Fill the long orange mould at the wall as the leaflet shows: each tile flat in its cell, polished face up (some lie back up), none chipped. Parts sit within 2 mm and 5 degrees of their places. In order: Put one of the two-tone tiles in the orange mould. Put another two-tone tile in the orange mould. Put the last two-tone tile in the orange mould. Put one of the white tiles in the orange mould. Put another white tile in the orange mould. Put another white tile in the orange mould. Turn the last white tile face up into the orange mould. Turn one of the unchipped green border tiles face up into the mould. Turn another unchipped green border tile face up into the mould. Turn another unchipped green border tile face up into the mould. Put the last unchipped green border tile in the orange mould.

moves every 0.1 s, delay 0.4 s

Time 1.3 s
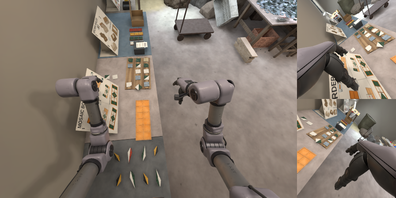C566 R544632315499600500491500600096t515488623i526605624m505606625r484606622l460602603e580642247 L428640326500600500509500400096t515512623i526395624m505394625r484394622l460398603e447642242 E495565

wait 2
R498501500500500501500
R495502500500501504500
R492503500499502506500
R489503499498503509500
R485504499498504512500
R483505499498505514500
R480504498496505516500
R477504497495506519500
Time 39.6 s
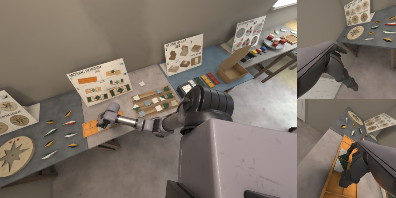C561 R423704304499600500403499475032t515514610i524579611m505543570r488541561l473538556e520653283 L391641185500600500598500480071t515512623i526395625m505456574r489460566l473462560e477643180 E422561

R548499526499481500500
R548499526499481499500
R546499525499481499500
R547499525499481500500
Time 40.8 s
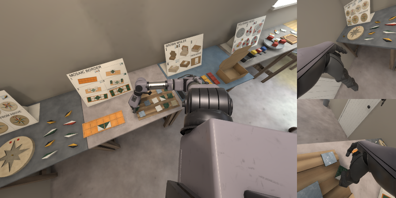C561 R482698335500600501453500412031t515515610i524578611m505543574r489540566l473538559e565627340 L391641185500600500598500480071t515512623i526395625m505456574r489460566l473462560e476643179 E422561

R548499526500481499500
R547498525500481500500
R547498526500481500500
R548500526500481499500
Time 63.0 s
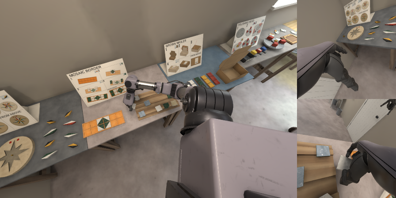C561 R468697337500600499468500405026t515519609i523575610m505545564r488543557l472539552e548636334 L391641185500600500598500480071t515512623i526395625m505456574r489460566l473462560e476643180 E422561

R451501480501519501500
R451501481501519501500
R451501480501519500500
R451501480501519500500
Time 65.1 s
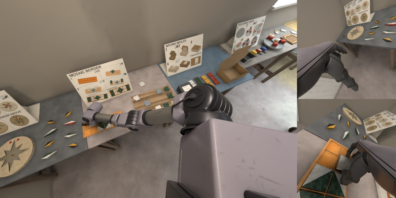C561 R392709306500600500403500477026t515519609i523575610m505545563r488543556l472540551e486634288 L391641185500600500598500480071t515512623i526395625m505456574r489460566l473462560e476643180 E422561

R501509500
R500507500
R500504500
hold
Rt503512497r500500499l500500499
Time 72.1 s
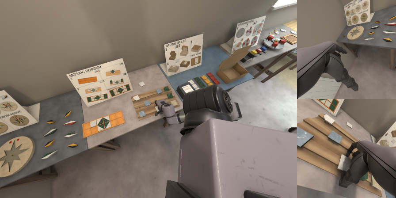C561 R525710338500600500472500596032t515514610i524578611m505544574r489540566l473537559e605628297 L391641185500600500598500480071t515512623i526395625m505456574r489460566l473462560e476643180 E422561

Rt500504499i500497499
Rt500505499i500495499
hold
Rt500498500i500499500
Rt501502500i500496499m500500499
Ri500496498m500500497r500500498l500500498
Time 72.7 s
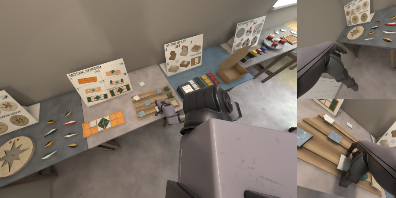C561 R525710338500600500472500596029t515516609i524577610m505544574r489540566l473537559e605628298 L391641185500600500598500480071t515512623i526395625m505456574r489460566l473462560e476643180 E422561

R500492500t501504499r500500497
R500479500t500504498i500497499m500500497l500500498
R493471499501496500500t500506498i500495499m500500497r500501498l500501498
R480468497501491500500i500494499m500500497r500501498
R469476494500486500500t500507499i499493499m500500497r500501498l500501498
R462490493500483500500i499492498r500501497l500501498
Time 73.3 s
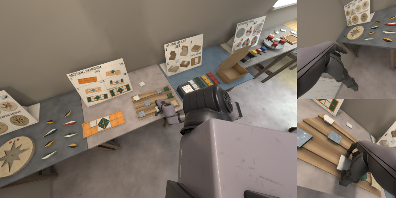C561 R525709338500600500472500596026t516517609i523573609m505544572r489540564l473537558e605627298 L391641185500600500598500480071t515512623i526395625m505456574r489460566l473462560e476643180 E422561

R459498492500482500500t501509498i500491497m500500498l500500498
R458501492500482500500t501510498i499490497m500500498r500501498l500501498
R458501493500481501500
R458500493500481501500t501511497i499489496m500501498r500500498l500501498
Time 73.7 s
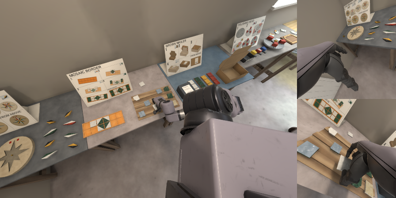C561 R518697337500600500460500592026t515518608i523574610m505544568r489541561l473538556e605624304 L391641185500600500598500480071t515512623i526395625m505456574r489460566l473462560e476643180 E422561

R459500492500481500500
R458501492500481500500t501512497i499488495m500501498r500501498
R458501492499481500500
R459500493500481500500
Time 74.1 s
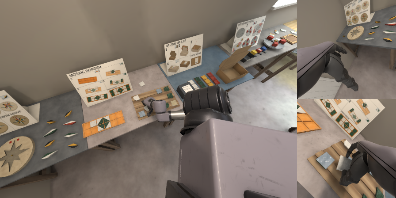C561 R499697333500600501436500577026t515518609i523573610m505544566r488542559l472539553e595636300 L391641185500600500598500480071t515512623i526395625m505456574r489460566l473462560e477643180 E422561

R459500493500481501500
R458500492500481501500
R458500492500481500500
R459500492500481500500
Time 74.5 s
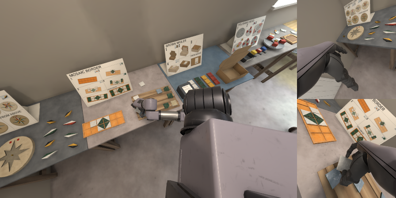C561 R481697330500600500417500556026t515518609i523573610m505545564r488543557l472540552e581645298 L391641185500600500598500480071t515512623i526395625m505456574r489460566l473462560e477643180 E422561

R459500493500481500500
R459501493500482500500
R458501492500481500500
R458500492499481501500
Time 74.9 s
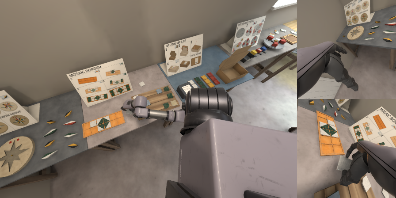C561 R463697327500600500405500530026t514518609i523573610m505545564r488543557l472540552e564652297 L391641185500600500598500480071t515512623i526395625m505456574r489460566l473462560e477643180 E422561

R460504493500482501500
R465513494500484500500
R474521494500488500500
R487524498
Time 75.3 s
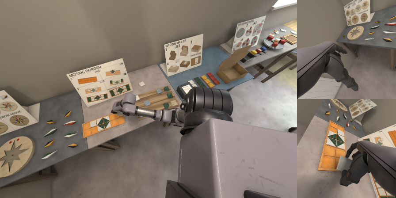C561 R445698323500600500400500502026t514518609i523573610m505545564r488543557l472540552e545654298 L391641185500600500598500480071t515512623i526395625m505456574r489460566l473462560e477643180 E422561

R498521499500499500500
hold
hold
R500500501t503512497m500500499r500500499l500501499
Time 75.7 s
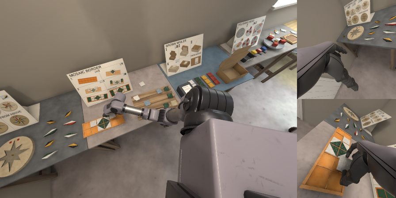C561 R430703320500600500402500478026t514518609i523573610m505545564r488543557l472540552e527652298 L391641185500600500598500480071t515512623i526395625m505456574r489460566l473462560e477643180 E422561

hold
hold
hold
hold
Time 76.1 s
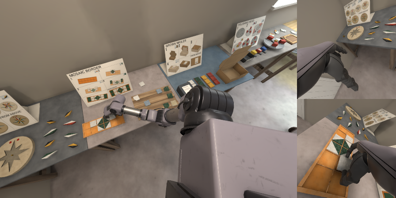C561 R429708320500600500403500477026t514518609i523573610m505545564r488543557l472540552e526652297 L391641185500600500598500480071t515512623i526395625m505456574r489460566l473462560e476643180 E422561

R500504500500500501500
R499508500499500502500
R499509500
R499506500
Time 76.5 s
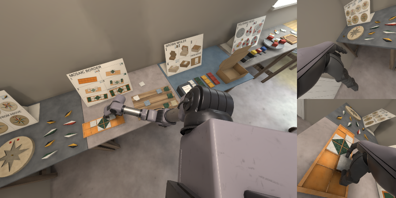C561 R429709320500600500403500477026t516518609i523573610m505545563r488543556l472541551e526652297 L391641185500600500598500480071t515512623i526395625m505456574r489460566l473462560e476643180 E422561

R500504500
hold
hold
hold
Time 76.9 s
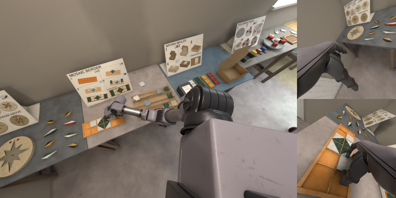C561 R429711320498600499403498477026t516518609i523573610m505545563r488543556l472541551e526652297 L391641185500600500598500480071t515512623i526395625m505456574r489460566l473462560e476643180 E422561

R500500500t501509498i499491496
Rt500503500i500497499
R500499500t500499500i500501500
R500498500
R500497500t500498500i500502500
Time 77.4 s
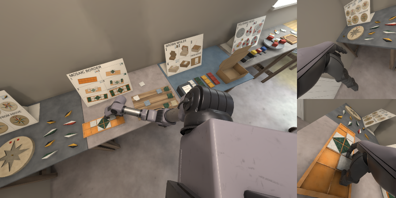C561 R428712320498600499403498477026t516518609i523573610m505545563r488543556l472541551e525652297 L391641185500600500598500480071t515512623i526395625m505456574r489460566l473462560e476643180 E422561

R500495500t500497500i500503500m500499503r500499502l500499502
R501485500t500497501i500504501m500499507r500499505l500499504
R505475502500501500500m500498507r500499505l500499504
R518474510500507500500m500499507r500499505l500499505
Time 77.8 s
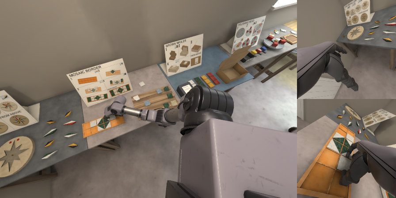C561 R428712320498600499403498477027t516517609i523574610m505545563r488543556l472541551e525652297 L391641185500600500598500480071t515512623i526395625m505456574r489460566l473462560e476643180 E422561

R531479517500513500500m500500505r500499505
R541488521500516499500r500499504l500499503
R543496522500518499500r500499503l500499502
R544500523499519500500m500500501r500499502l500499502
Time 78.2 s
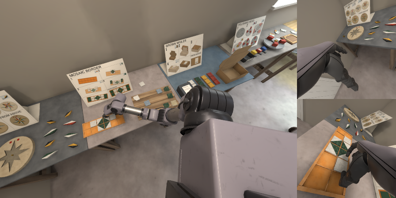C561 R430704321498600499402498479031t516514610i524578611m505543570r488542560l472540555e528653298 L391641185500600500598500480071t515512623i526395625m505456574r489460566l473462560e477643180 E422561

R544501524499518500500
R542501527500518500500
R539500529500518500500
R535500532500518499500
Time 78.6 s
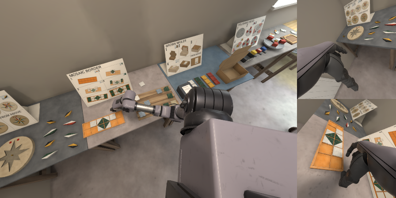C561 R447699330498600500400498504032t516514610i524578611m505544574r489540565l473538559e546652304 L391641185500600500598500480071t515512623i526395625m505456574r489460566l473462560e476643179 E422561

R533501536500519499500
R528500539500519500500
R525500541500518500500
R521500546501518499500
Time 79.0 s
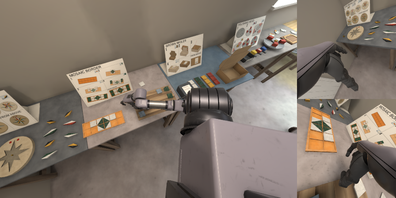C561 R465699342498600499405499531032t516514610i524578611m505543574r489540566l473538560e566646313 L391641185500600500598500480071t515512623i526395625m505456574r489460566l473462560e476643179 E422561

R517500548501518499500
R514500550500518500500
R512500552500517500500
R510500552500517500500
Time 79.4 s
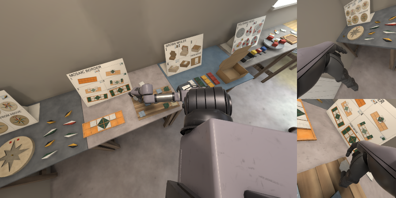C561 R477699359499600500417499556032t516514610i524578611m505543574r489540566l473538560e576634326 L391641185500600500598500480071t515512623i526395625m505456574r489460566l473462560e476643179 E422561

R509500551501517499500
R510502551501517499500
R510505548500516500500
R507513532501511500500
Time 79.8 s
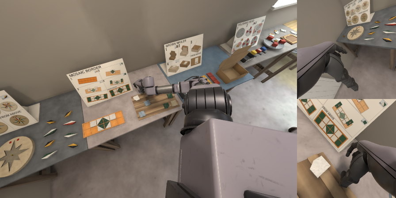C561 R483699382499600500435500576032t516514610i524578611m505543574r489540566l473538560e574626336 L391641185500600500598500480071t515512623i526395625m505456574r489460566l473462560e476643179 E422561

R503519514501505499500
R500515502
R499506499
hold
